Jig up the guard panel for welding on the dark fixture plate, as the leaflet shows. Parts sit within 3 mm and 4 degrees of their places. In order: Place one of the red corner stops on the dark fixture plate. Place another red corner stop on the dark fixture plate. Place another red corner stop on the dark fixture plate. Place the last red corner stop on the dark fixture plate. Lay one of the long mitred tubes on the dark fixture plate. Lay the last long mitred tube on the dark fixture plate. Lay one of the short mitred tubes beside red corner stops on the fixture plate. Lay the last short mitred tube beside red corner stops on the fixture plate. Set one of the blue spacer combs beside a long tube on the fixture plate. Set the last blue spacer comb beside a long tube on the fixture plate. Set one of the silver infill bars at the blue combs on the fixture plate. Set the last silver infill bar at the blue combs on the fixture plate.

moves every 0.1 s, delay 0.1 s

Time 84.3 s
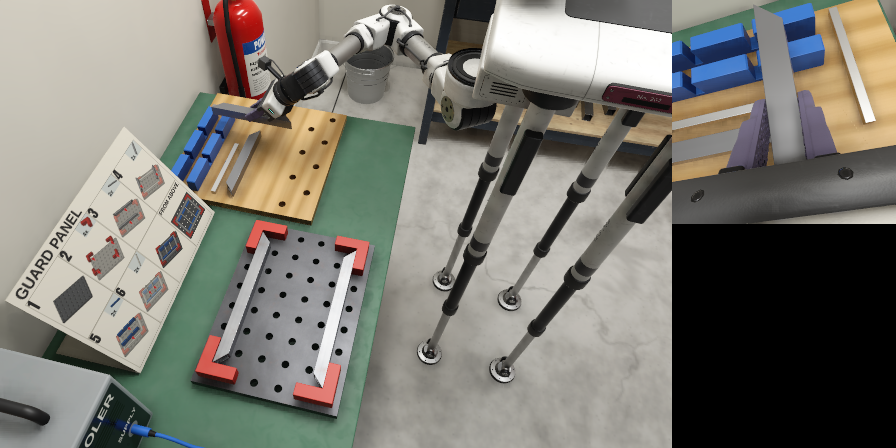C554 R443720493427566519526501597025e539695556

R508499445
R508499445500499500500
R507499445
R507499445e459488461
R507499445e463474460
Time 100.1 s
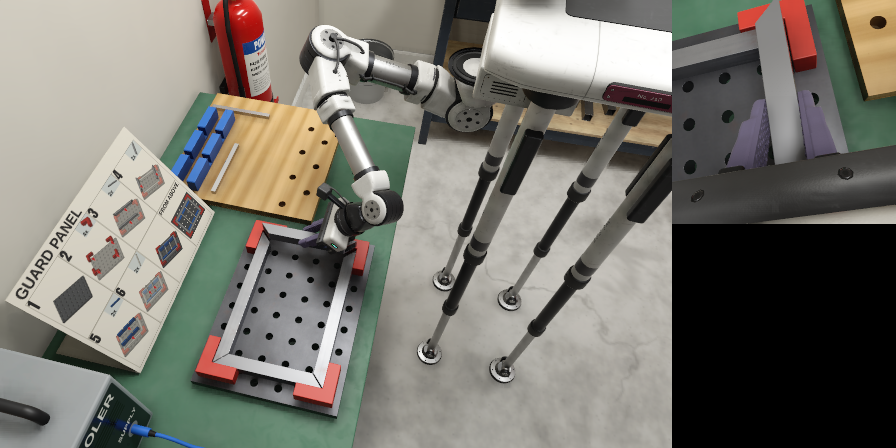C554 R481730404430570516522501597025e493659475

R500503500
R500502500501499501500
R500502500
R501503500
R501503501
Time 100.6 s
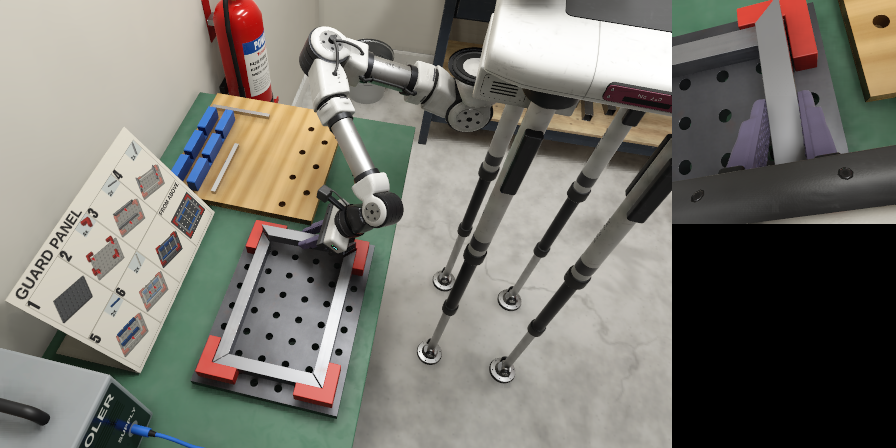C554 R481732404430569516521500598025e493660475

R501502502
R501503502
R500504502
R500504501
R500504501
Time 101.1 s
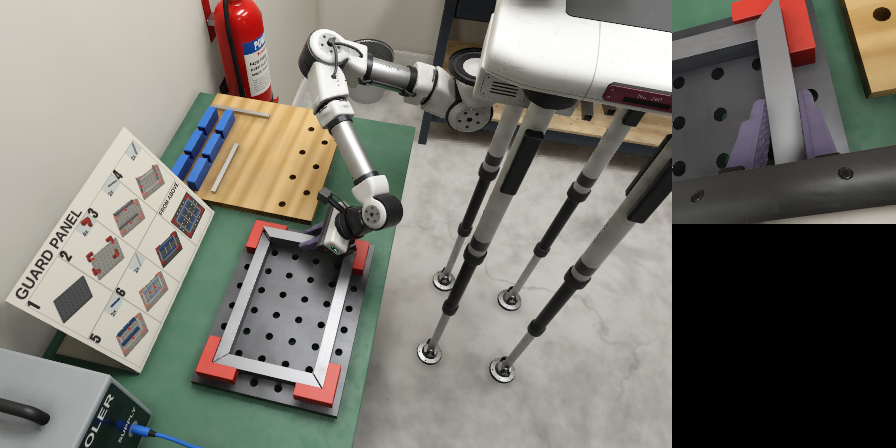C554 R481734404430569516522500597025e493661474

R501505501
R501505501500499500500
R501505501
R500504501
R500504501
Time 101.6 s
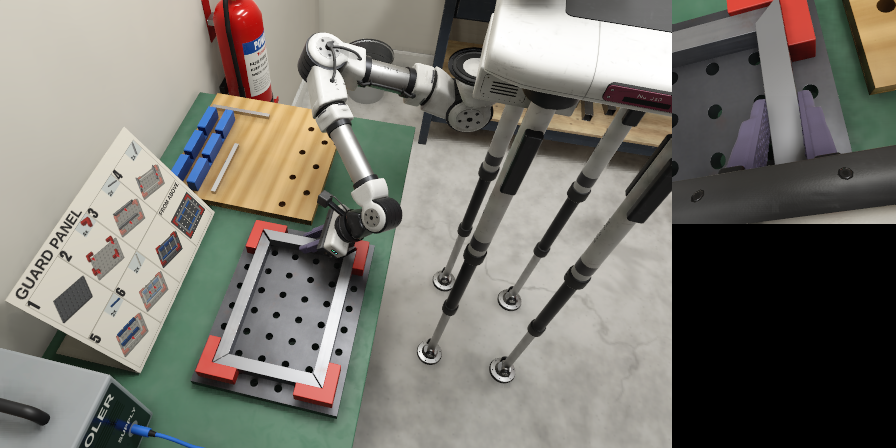C554 R481737404430570516522501597025e492663474

R500504501
R501505501
R501504501
R501502501
hold
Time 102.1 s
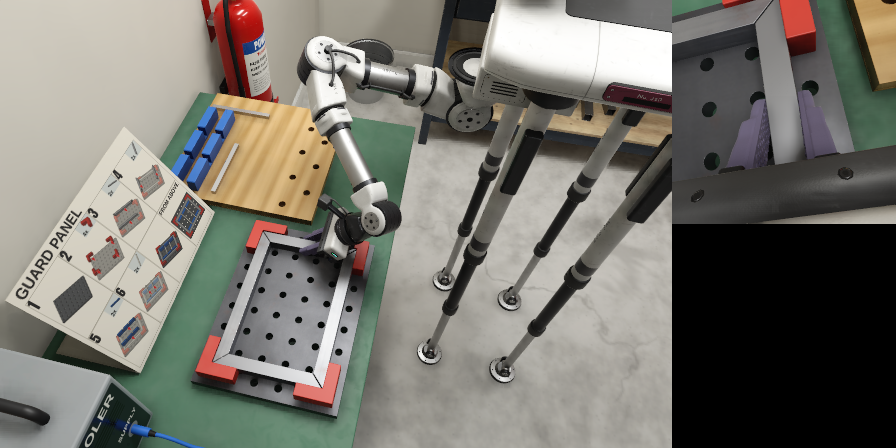C554 R481739404430570516522501597025e491664473

hold
R500499500500500500500
hold
hold
R501499500
R501500500500500500515
R501500500500500500512
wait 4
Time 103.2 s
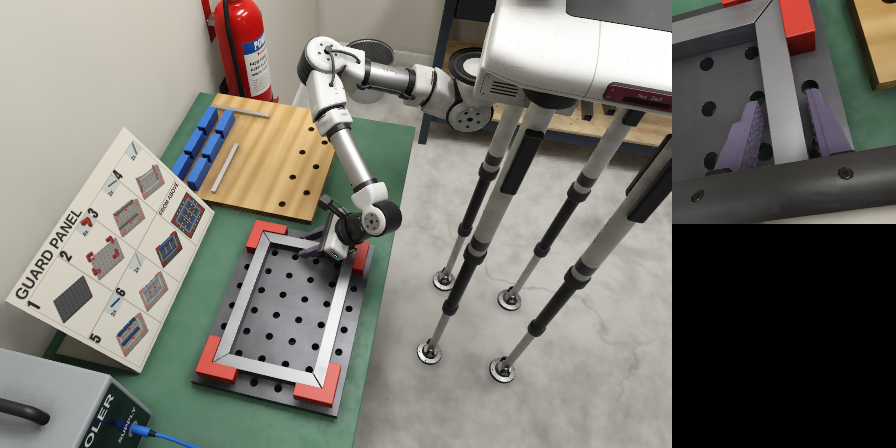C554 R481739404430570516522501597037e491664473

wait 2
R501491500
R502481501500499500500
R503467502500499500503
R501458505500499500500
R489463516501496500500e507487535
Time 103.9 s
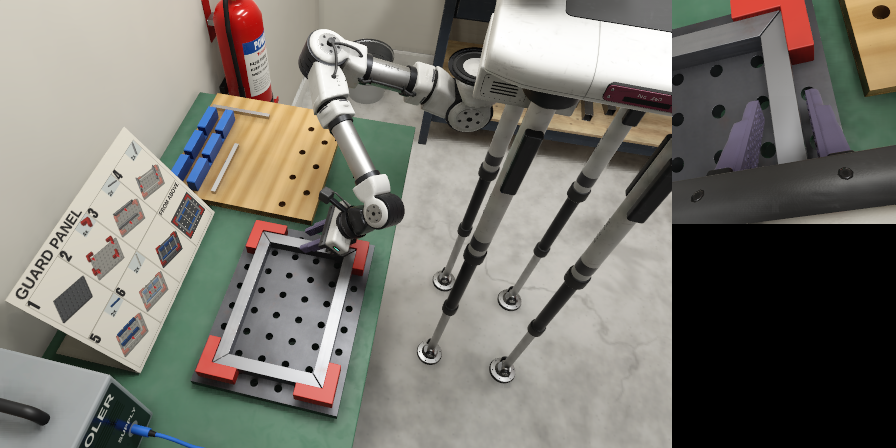C554 R482731405430570515521501598037e493660475

R476475529501491501500e506502557
R468488535500487501495e507516572
R467496535499483501500e514522576
R468498533500481502500e522519573
R470499531500481502500
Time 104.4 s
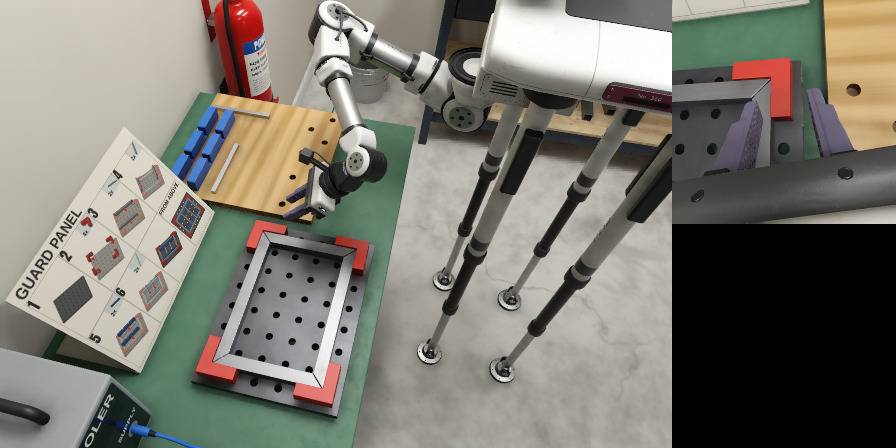C554 R471720419428569502503500600038e498662505

R471499530500481502500
R472499530499481502500
R472500531499481502500
R471500531499481501500
R472501530500480501500e536504532
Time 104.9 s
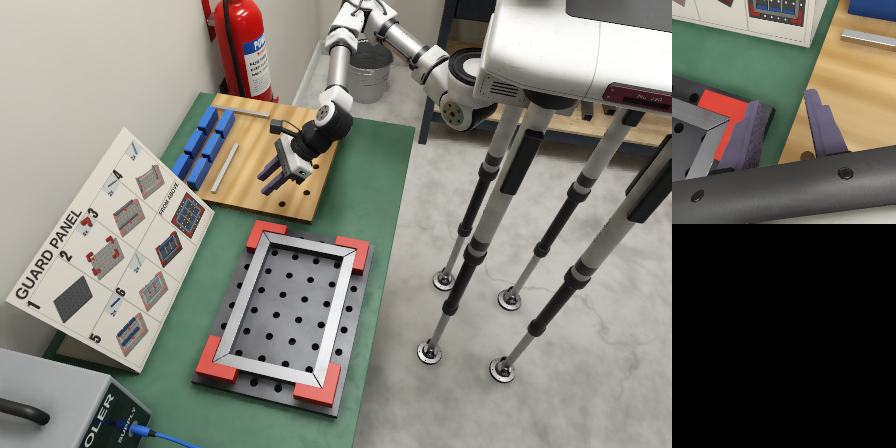C554 R455719435429566476468500595035e516670537

R473501530500480501500e532501525
R473500530499480501500e526500518
R472500530499480501500e518504513
R473499529499481502500e509518510
R474500527499482501500e501534508
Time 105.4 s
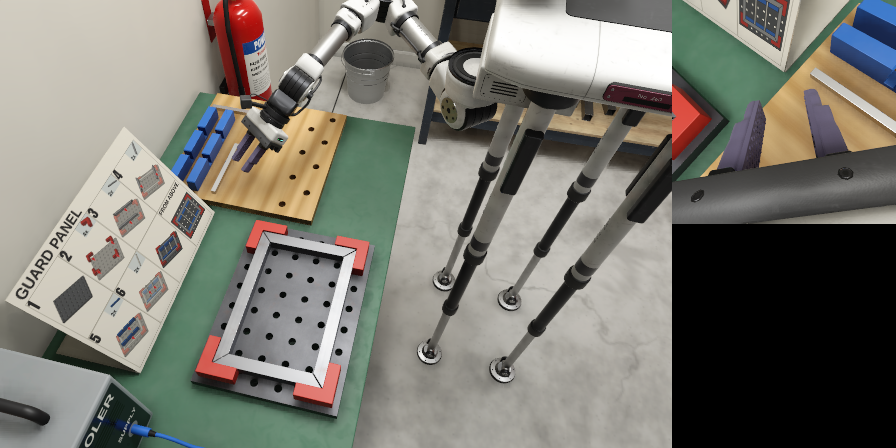C554 R440719451441565452437500577035e531672549

R474501528499481501500e494547504
R474501528499480501500e487549499
R474501529499480501500e483543491
R473501529499480501500
R470501532499481501500
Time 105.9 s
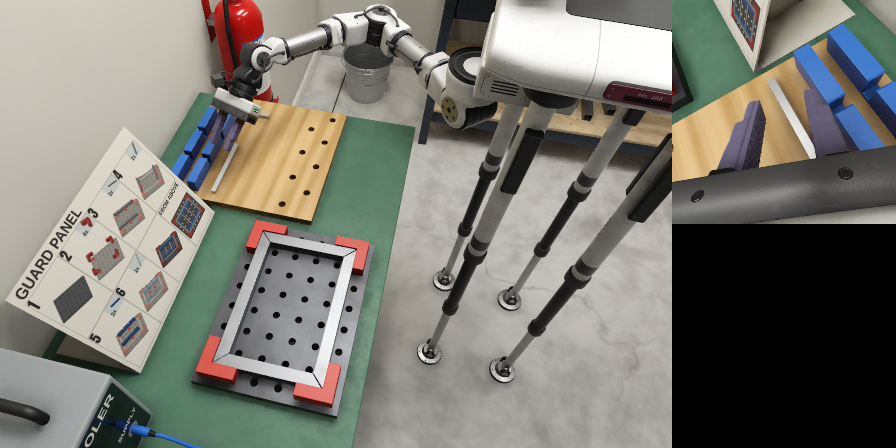C554 R425719467460563433414500552035e527693550

R468500535499482501500
R467504535500486501500
R467509532500491501500
R475514521500496500500
R485517508501499500500
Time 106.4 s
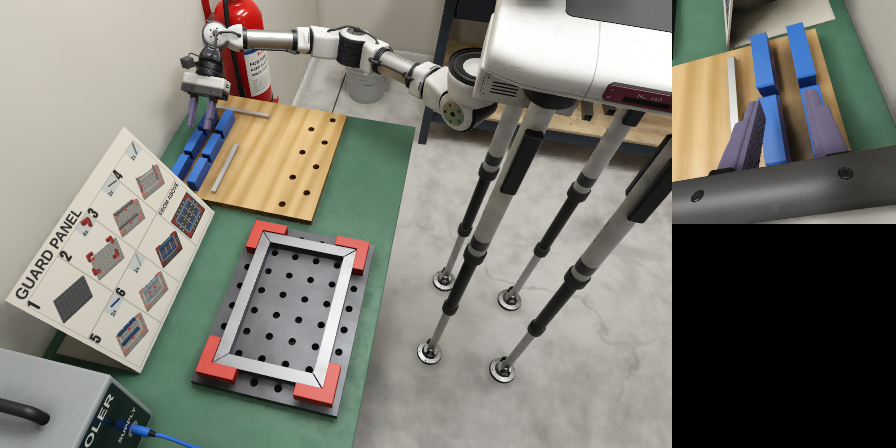C554 R408720485479561423403499525035e510698534

R493513501
hold
hold
hold
R498507497
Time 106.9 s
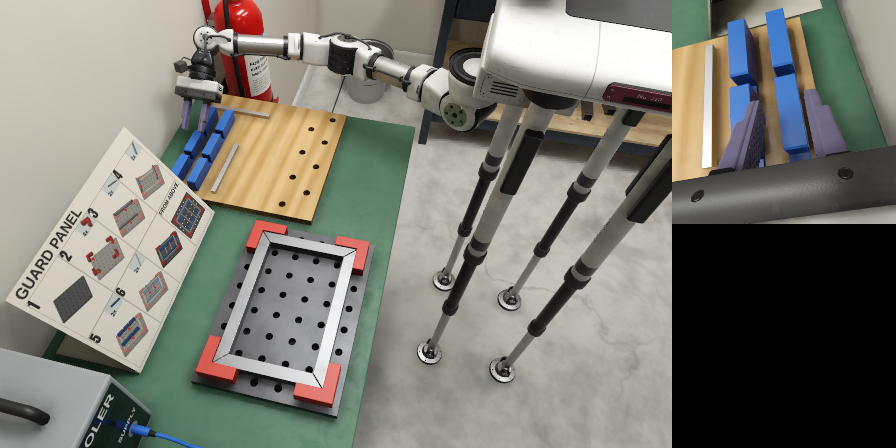C554 R404725487480561424403499524035e506699530

R497514493
R497518492
R498517493500501501500
R499511496
R500504499500500500500
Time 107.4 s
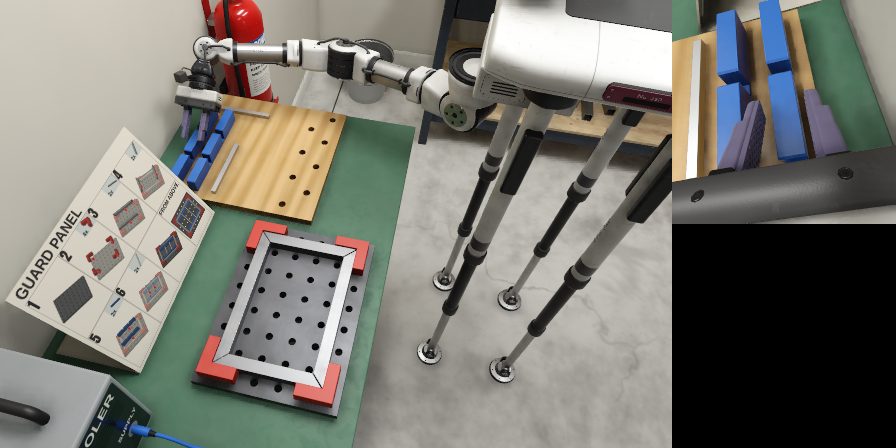C554 R403731484479561424403499525035e506703529

hold
R500499500500500500465
hold
hold
hold
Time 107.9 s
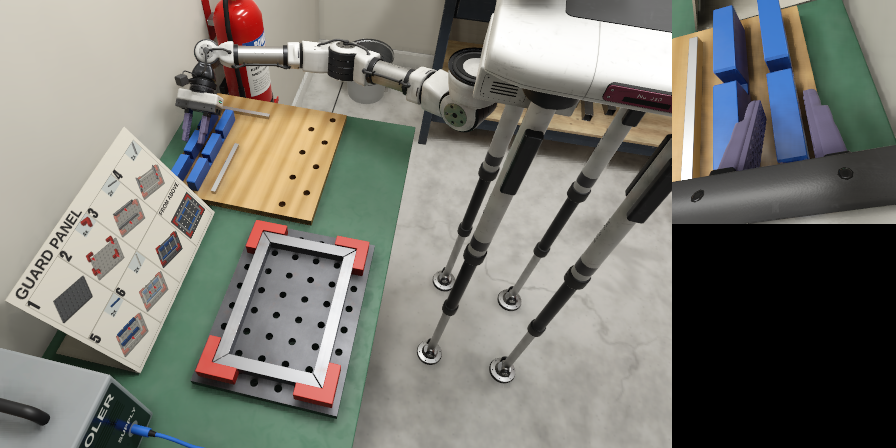C554 R403732484479561424403498525027e506703529

hold
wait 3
R500494500
R500488500
R500478500
R501471500
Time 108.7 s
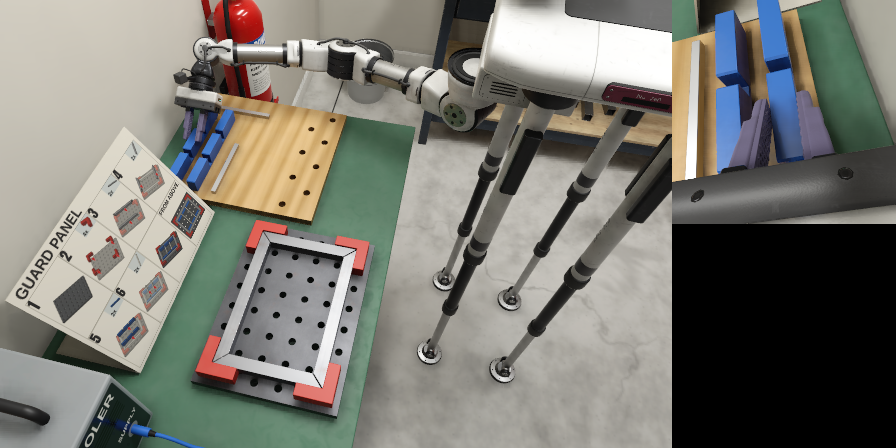C554 R403730484480562424403499525023e506702529

R506461498
R513456495
R528466489
R542482483
R550493480
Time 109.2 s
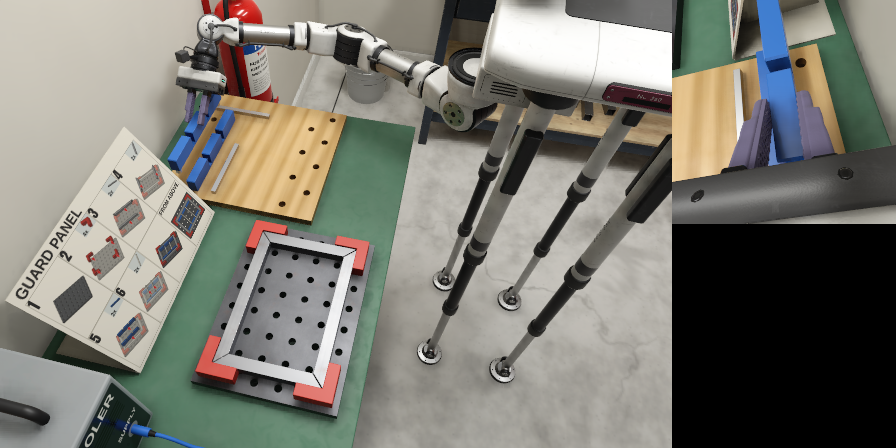C554 R412713480479562424403498525023e510695535

R551496478e535506530
R550498475499499500500e530502524
R548498472
R543498466499499500500
R537498460
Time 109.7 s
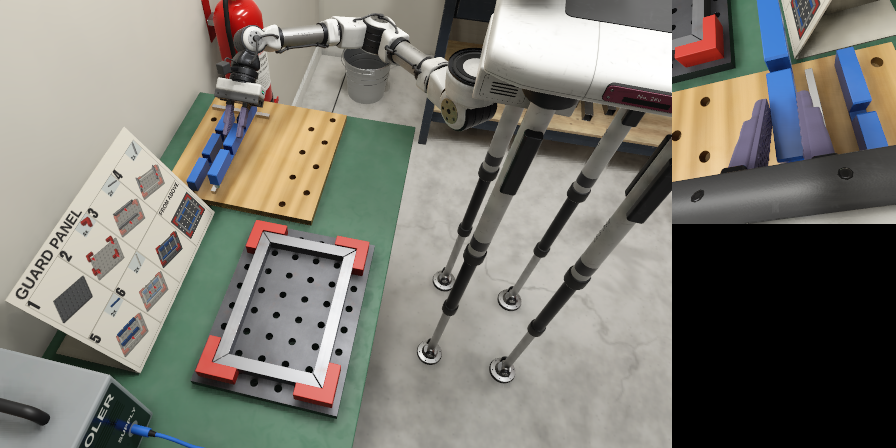C554 R438712466479562424403499525023e528697550

R530499455
R525498452
R520498449
R516498448
R511498447
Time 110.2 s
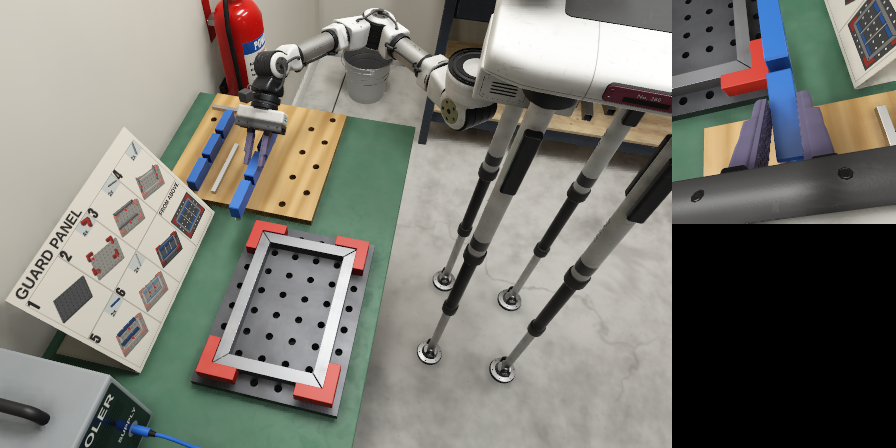C554 R452712441480561424403499524023e527693550

R508498446
R505499446
R503499446
R502498446499499500500
R502498445
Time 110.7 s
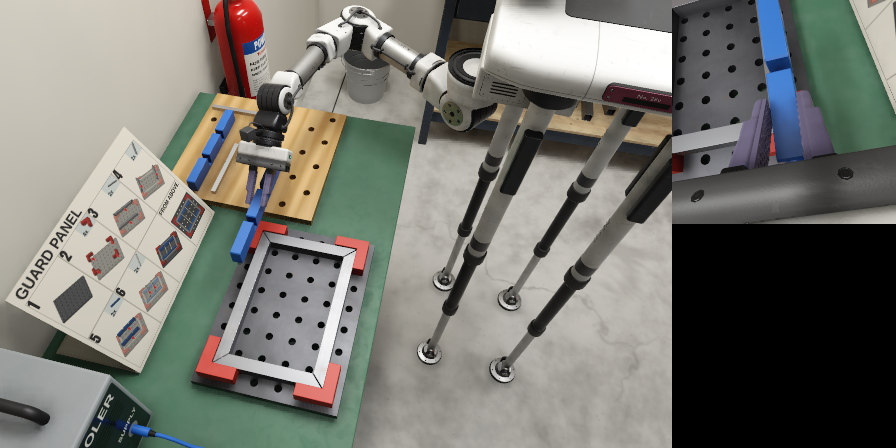C554 R455713412481561423403499524023e513684537

R501498445
R500498446
R501499446500500500500
R501502447
R500513456e484493461
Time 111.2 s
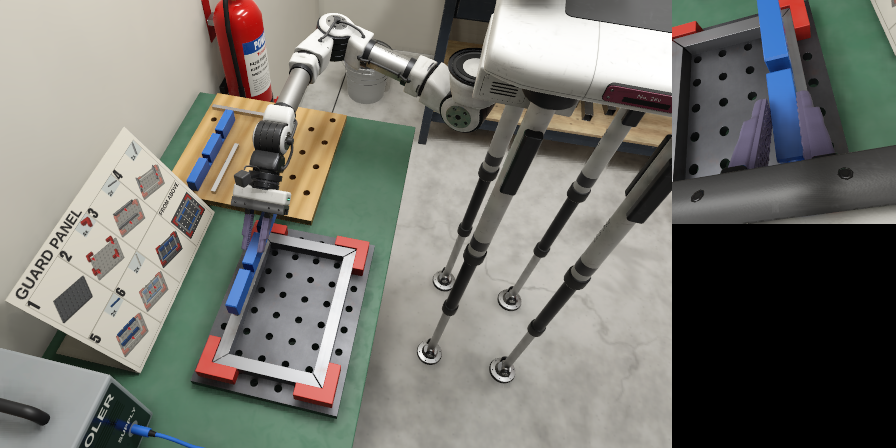C554 R456713382482561423403500523023e498677516

R500525468
R500527483
R500521494
R499510500
hold
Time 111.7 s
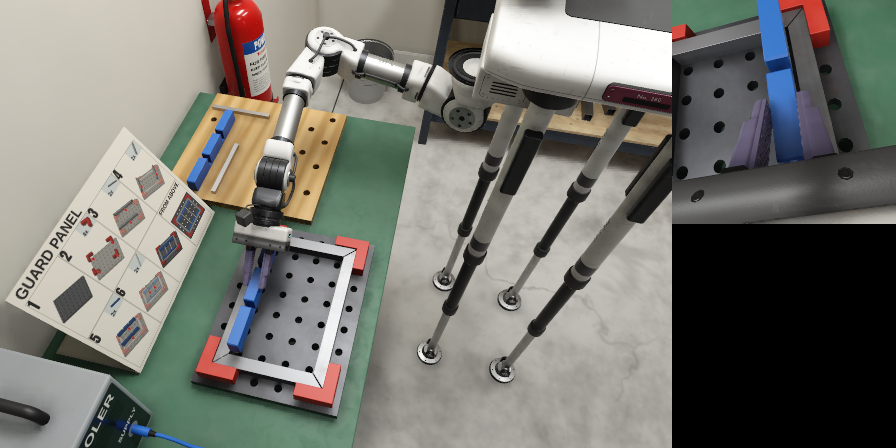C554 R457725370482561423403500523023e493677502

hold
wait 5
R499499501
R499500500
R500502500
R500502500
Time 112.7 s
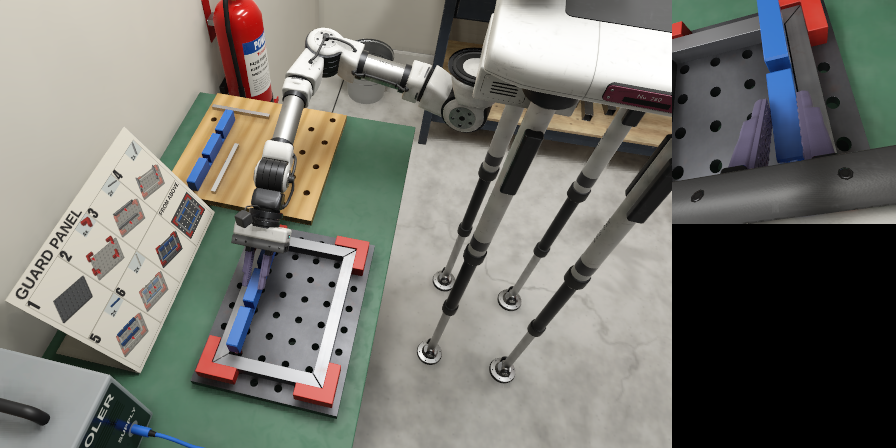C554 R456725370482561423403500523023e492678502

R500502500
R500502500
R501503500
R500503501
R500503501
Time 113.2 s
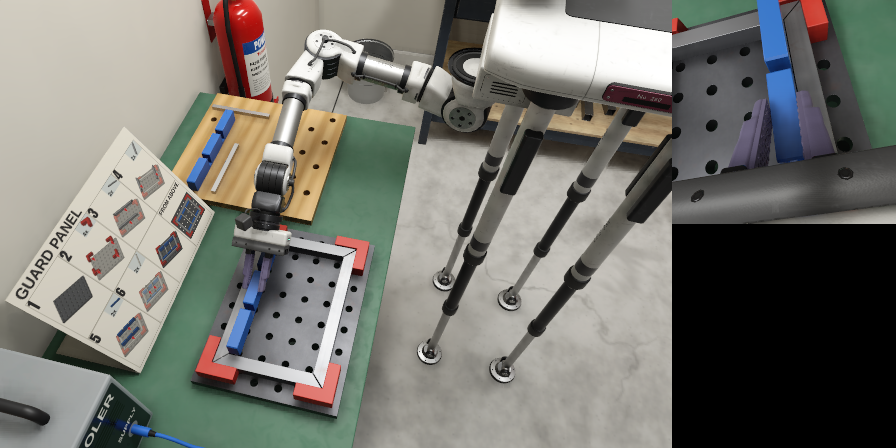C554 R456727370482561423403500523023e492679501

R500504501
R500504501
R500504500
R500504500
R500505501
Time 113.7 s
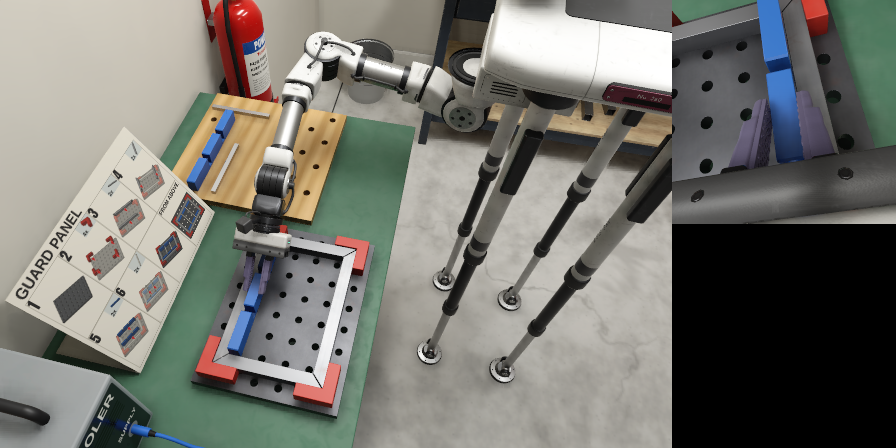C554 R456730370482561423403500523023e492680501

R500504501
R500503501
R500503500
hold
hold
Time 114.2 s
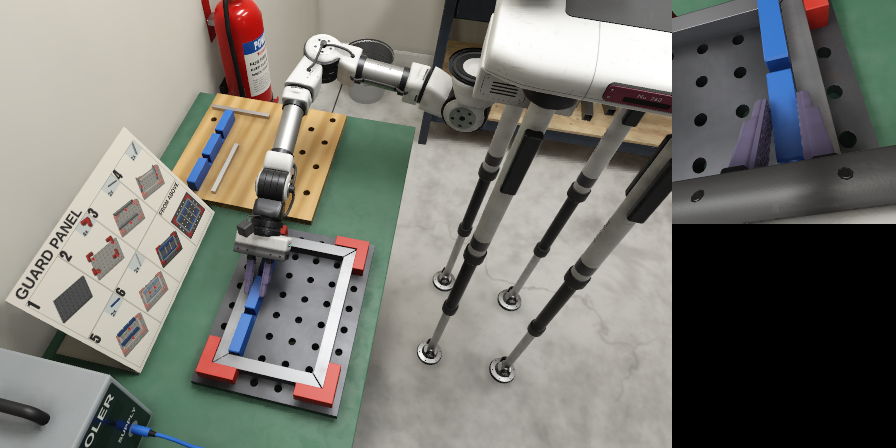C554 R456733370482561423403500523023e492682501

R500499501500500500515
R500500501500500500512
hold
hold
hold
R501501500
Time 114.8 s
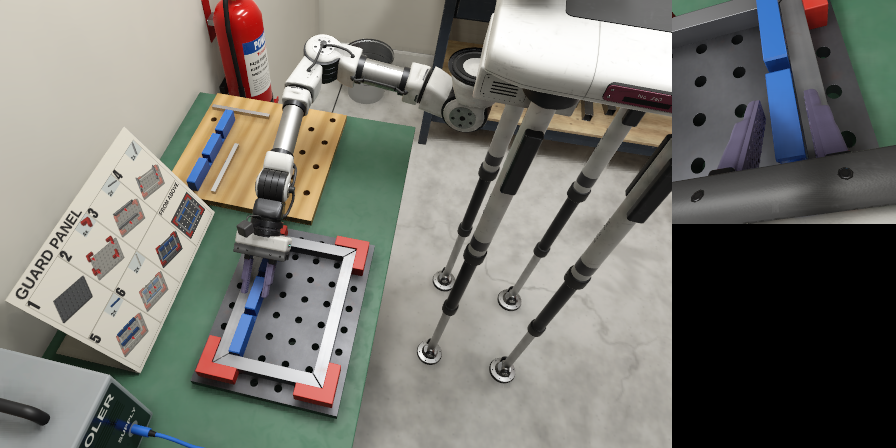C554 R456733370482561423403500523035e492682501

hold
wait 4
R500501500
hold
hold
R500498500
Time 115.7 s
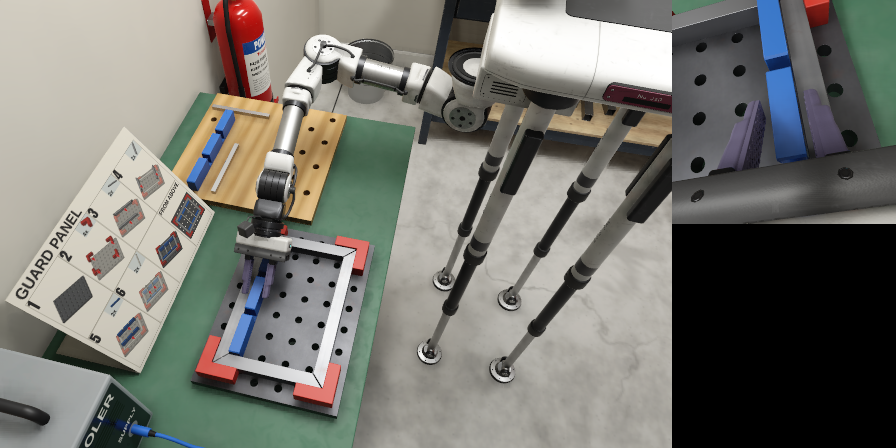C554 R456733370482561423403500523035e492682501

R501491502
R501483505
R499472512
R496466521
R491473534
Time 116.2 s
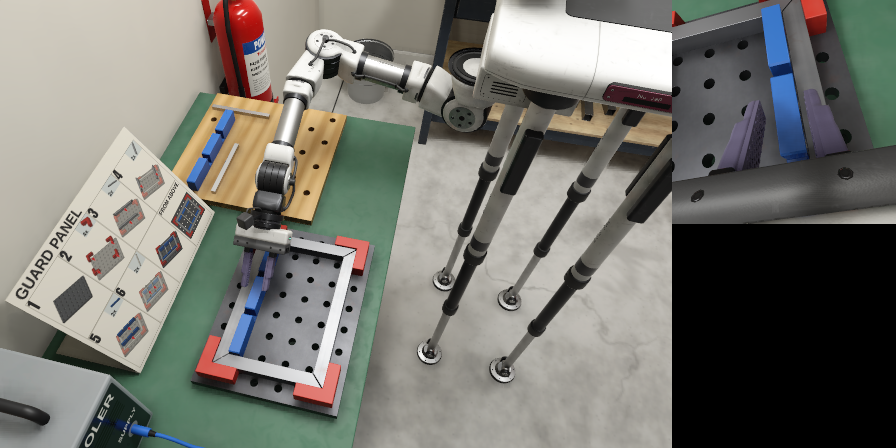C554 R456726373482561423403500523035e493679504

R486484545
R483494550
R483499550
R483500550
R482500551501500500500
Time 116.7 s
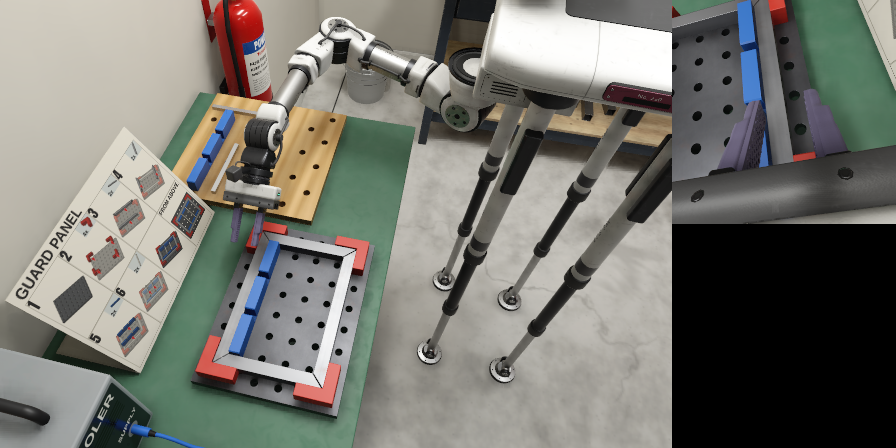C554 R449718396481561423403500523035e501683522

R482501551
R482500551
R482500551
R482500551
R482501550
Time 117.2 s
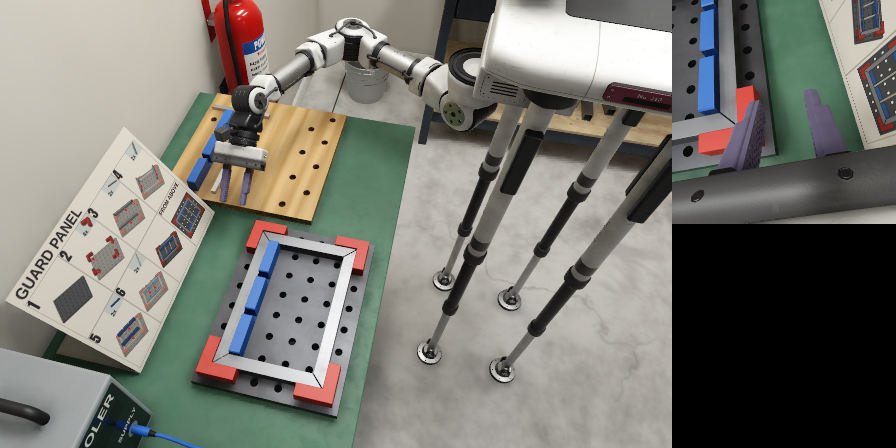C554 R439718423481561423403499523035e511692536

R482500550501501500500
R482501551
R482500551
R482501551
R482501550
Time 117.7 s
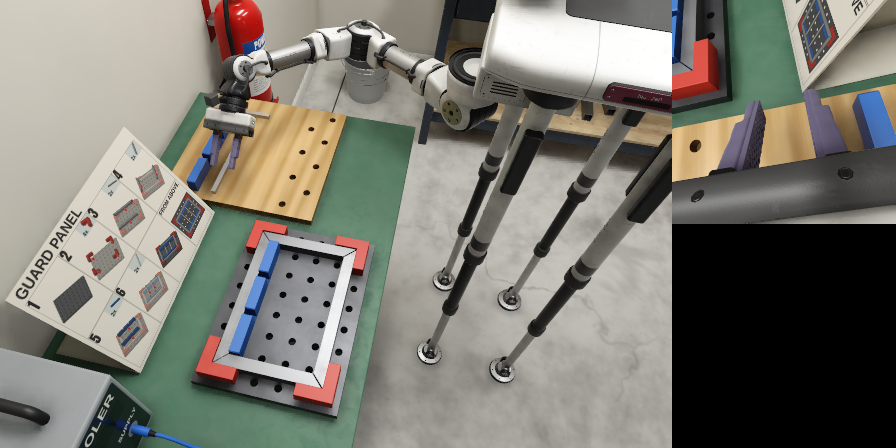C554 R430718451480562424403499524035e518697542

R482500551
R483501550501500500500
R483505546
R484510539
R488515524
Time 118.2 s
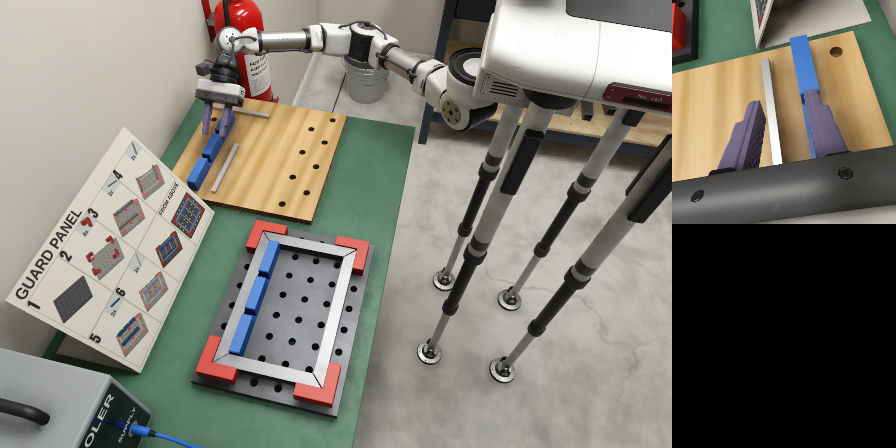C554 R420719478480562424403499524035e519699543

R493517508
R497512500
hold
R500500500
hold
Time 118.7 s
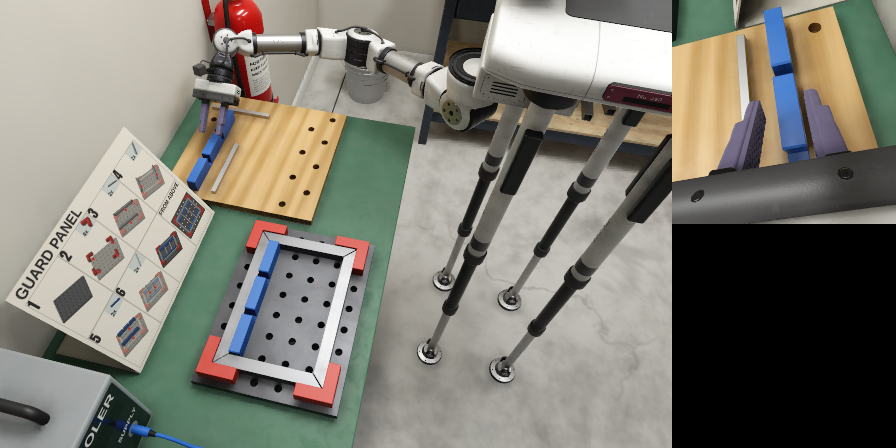C554 R417725484480563425403499524035e517702541

hold
R499504498
R499508495
R499512493
R498514493
R498514494
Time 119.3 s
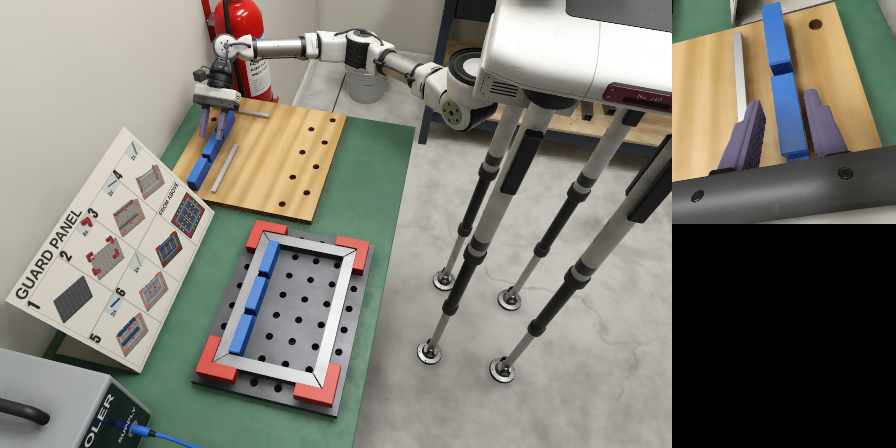C554 R416729482480563425403498525035e517703541

R499511496
R500506498
hold
hold
R500500500500500499465
hold
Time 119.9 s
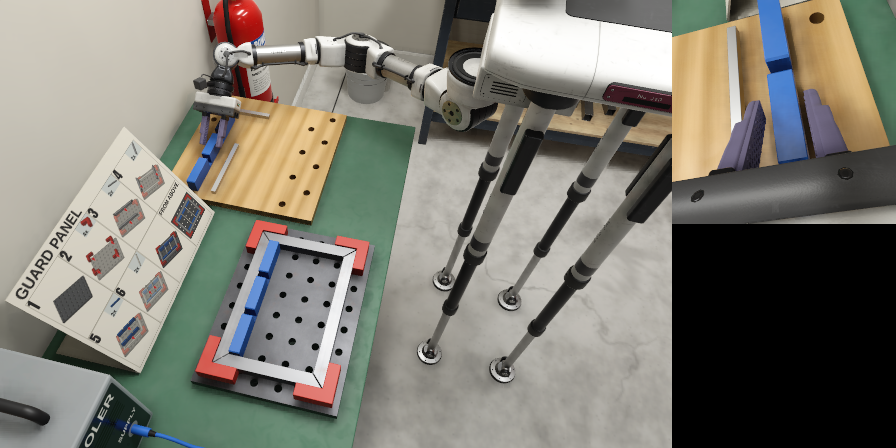C554 R416733480480563425403499525035e516705540

R500500500
hold
hold
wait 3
R500494500
R500488500
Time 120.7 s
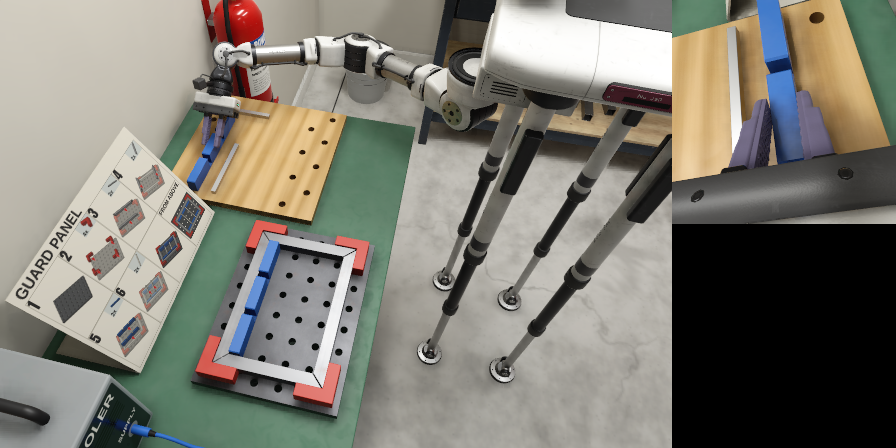C554 R416732480480563425403499525023e516705540

R500479500
R501472500
R505461498
R510456494
R523466484
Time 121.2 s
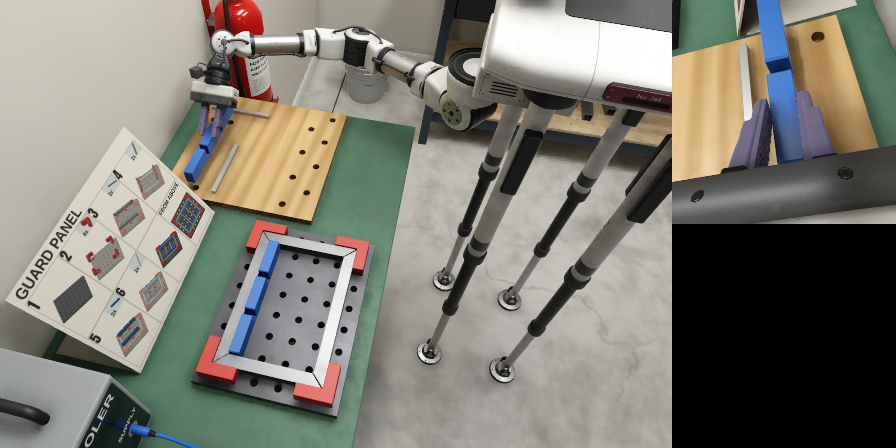C554 R416721480481563425403500525023e516700540

R536481474e523494519
R543493470e525498520
R545496469e523499517
R545498468e522500515
R545498468e520498513
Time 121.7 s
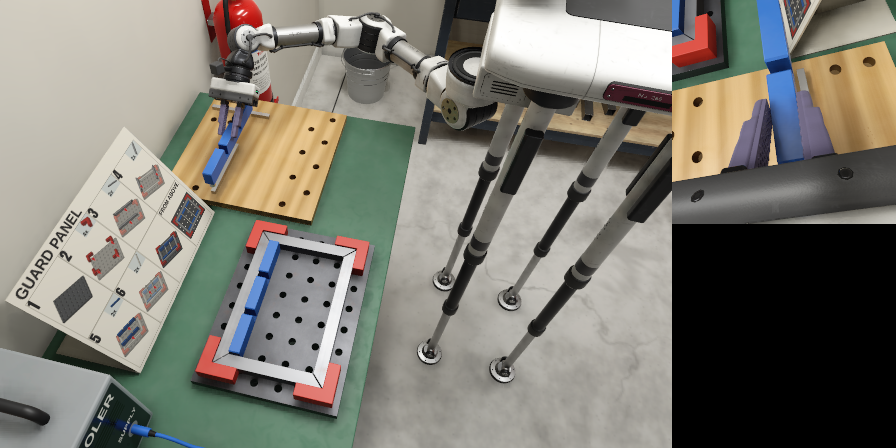C554 R435713467480563425403499525023e526695549

R544499468e516496510
R543497467e513491508
R541497465
R539498463499499501500
R537499461
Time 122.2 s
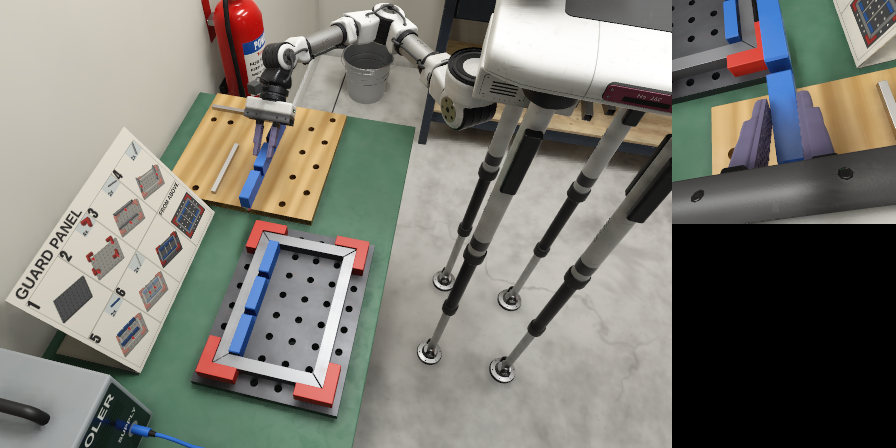C554 R458712449481563425403500525023e534691554

R534498459
R531498456
R529498454
R525498452
R522498451
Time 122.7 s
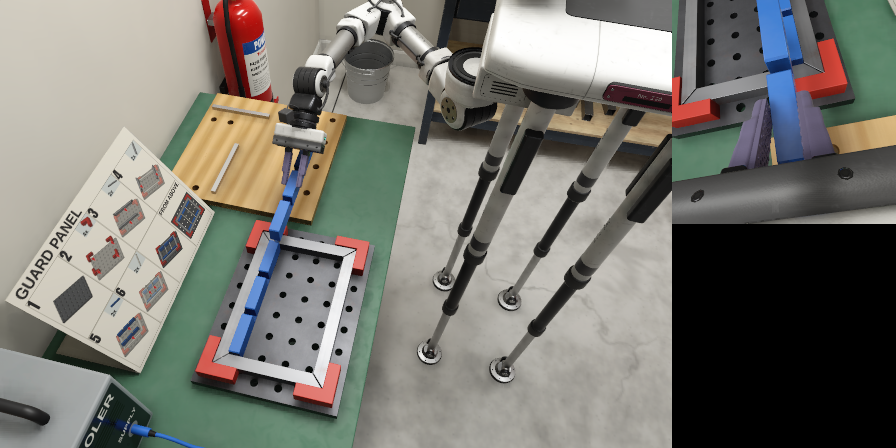C554 R476713426481563424403500524023e529681550

R518498449
R516498448
R513498448e465484456
R511498447e464495455
R509498446e463506453
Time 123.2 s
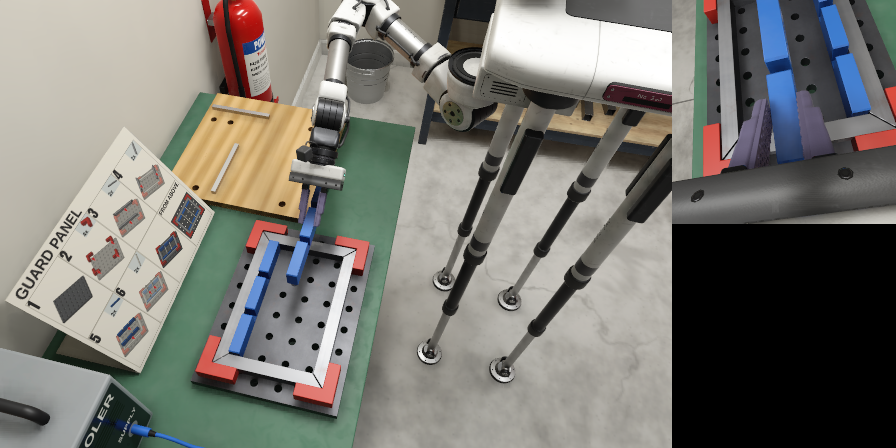C554 R486713399482563424403500523023e513664531

R509498446e465512451
R509499447e470510449
R508503449
R507514457
R506525468
